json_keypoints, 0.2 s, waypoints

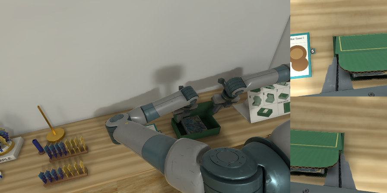R 608 -113 929, 37 1 -93, -8 -100 -4, 2. L 611 114 928, 37 -2 -93, 6 -100 4, 2. Base. Camera -53 408 1645, 79 -12 -60, -22 -97 -8
{"right": {"points": [562.9, -114.5, 1040.0, 608.7, -102.4, 929.2, 607.0, -124.2, 928.3]}, "left": {"points": [565.9, 116.3, 1038.9, 611.2, 103.5, 928.0, 609.8, 125.3, 927.1]}, "base": [0.0, 0.0, 0.000]}

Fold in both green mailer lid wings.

{"right": {"points": [555.9, -115.1, 1033.2, 605.4, -103.7, 924.1, 603.8, -123.6, 923.1]}, "left": {"points": [557.7, 117.7, 1033.1, 606.8, 104.8, 923.9, 605.5, 125.3, 922.9]}, "base": [-0.1, -0.2, 0.000]}
